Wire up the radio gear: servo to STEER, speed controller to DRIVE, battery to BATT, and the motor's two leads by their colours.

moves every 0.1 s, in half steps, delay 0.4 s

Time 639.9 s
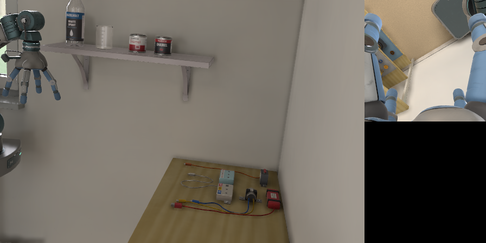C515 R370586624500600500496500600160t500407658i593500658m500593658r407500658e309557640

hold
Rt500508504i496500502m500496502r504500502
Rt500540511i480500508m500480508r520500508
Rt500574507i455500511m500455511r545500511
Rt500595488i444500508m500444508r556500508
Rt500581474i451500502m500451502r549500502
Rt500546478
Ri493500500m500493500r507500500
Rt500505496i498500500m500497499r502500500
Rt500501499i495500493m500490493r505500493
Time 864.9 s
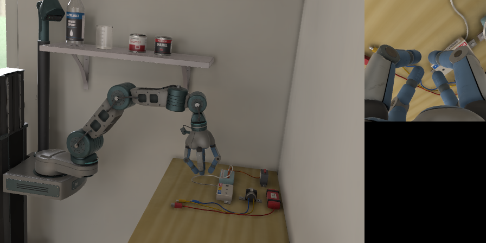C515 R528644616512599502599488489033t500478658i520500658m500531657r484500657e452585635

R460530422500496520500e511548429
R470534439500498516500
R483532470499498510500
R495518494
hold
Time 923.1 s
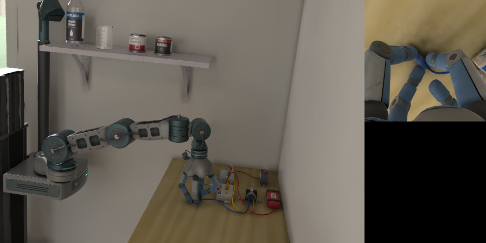C515 R528665601506600498596493474032t500470658i514500658m500521624r487500657e456613615

R508464499496486478500i488500496r512500495
R510470499496488480500i484500493r515500492
R508486499497492490500t500501501i484500491r513500493
hold
R500500500
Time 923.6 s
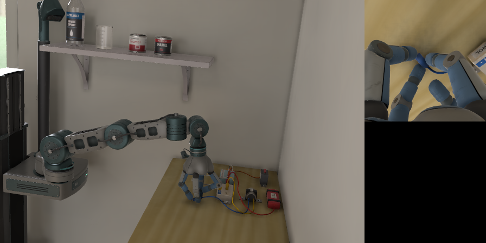C515 R530660601515599497597485480033t500469657i514500661m500521624r487500660e451614614

Ri496500497r503500497
Rt500512500i496500497r502500497
Ri495500496
Rt500517498i493500495r507500495
Rt500518496i490500494r512500493
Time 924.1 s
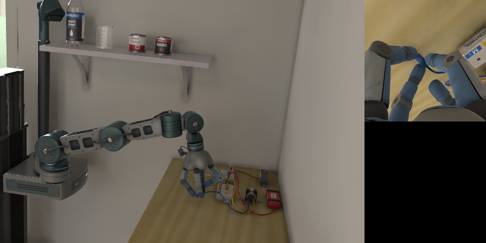C515 R531657601522598496596478485032t500470658i513500660m500521624r487500660e450615613

Rt500517495i488500493r516500492
Rt500512495i485500493
Rt500495500i497500500r502500500
Rt500492501i500500501
hold
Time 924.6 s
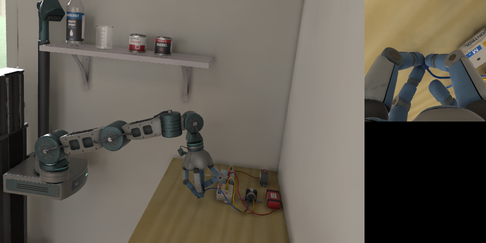C515 R531657601522598496596478485014t500488657i512500658m500521624r487500658e450615613

hold
Rt500486500i508500500r492500500
hold
hold
hold
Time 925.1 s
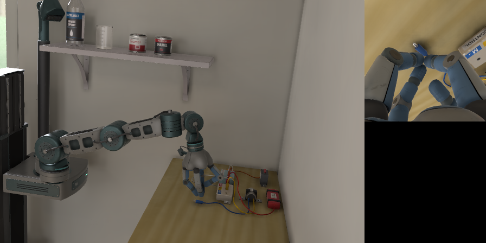C515 R531657601522598496596478485019t500483658i510500658m500521624r490500657e450615613

hold
hold
hold
hold
hold
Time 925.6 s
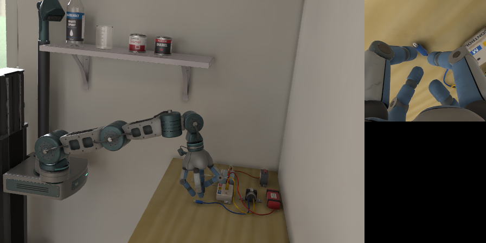C515 R531657601522598496596478485032t500469658i518500658m500521624r482500657e450615613

R502506500502504504500
R504512500503508510500
R508520501504512516500
R508524503504512520500
R506522501504510516500
R502518502501506508500
R500512498
R500510500500500502500
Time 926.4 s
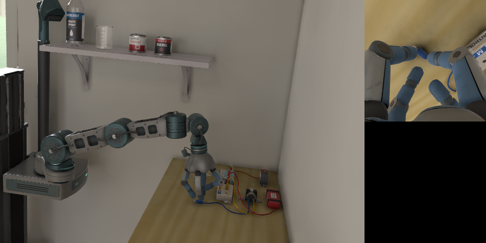C515 R532661601511599498597489477032t500469658i518500658m500521624r482500657e456611616

R502508500
Rt500501499
hold
hold
Rt500499501
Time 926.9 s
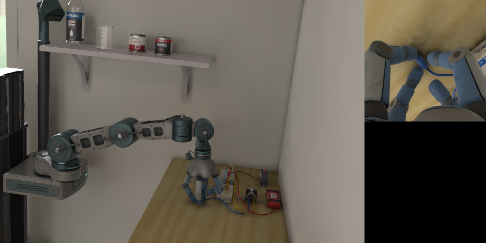C515 R532665601507600499597493475032t500469658i518500658m500521624r482500657e459612617

R500500500t500498502
Rt500498502
Rt500498502
Rt500499501i496500500r504500500
Rt500499500
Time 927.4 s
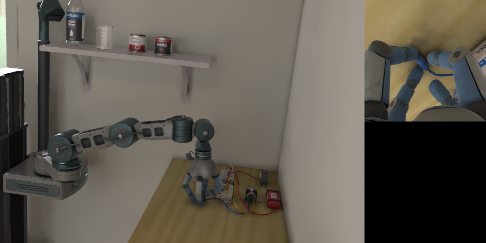C515 R532665601507600499597493475032t500470657i518500658m500521624r482500657e459612617

Rt500499498
Rt500500497
Rr502500500
Rt500501499i497500499r503500500
Rt500502501i496500498
Rt500501502i495500498r503500499
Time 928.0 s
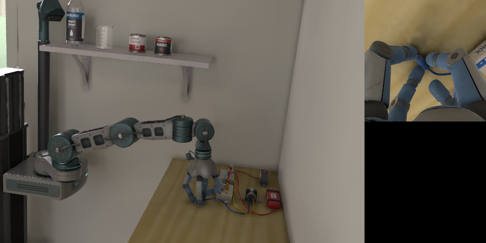C515 R532665601507600499597493475033t500469657i515500658m500521624r485500658e459612617

Rt500501503r504500498
Ri495500498r504500497
Rr504500496
hold
Rt500499498i496500497r505500496
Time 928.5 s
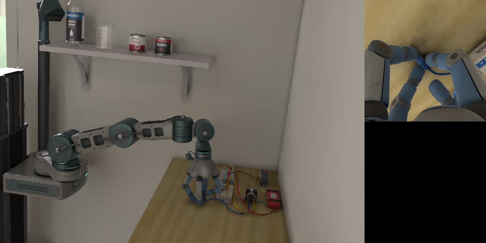C515 R532665601507600499597493475032t500470657i514500658m500521624r486500658e459612617

Ri494500500r508500500
Rt500498497i492500499r508500500
Ri492500499
Ri490500498r509500499
Rt500500501i487500495r511500497
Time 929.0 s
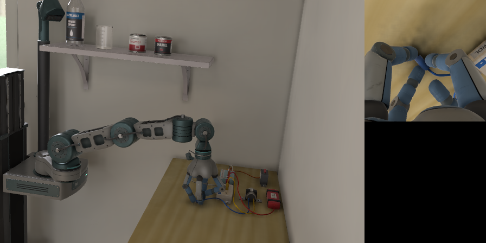C515 R532665601507600499597493475032t500470658i513500657m500521624r486500656e459612617

Rt500501502i484500492r514500494
hold
hold
Rt500501500i498500497r501500498
Rt500502500i501500498r499500498
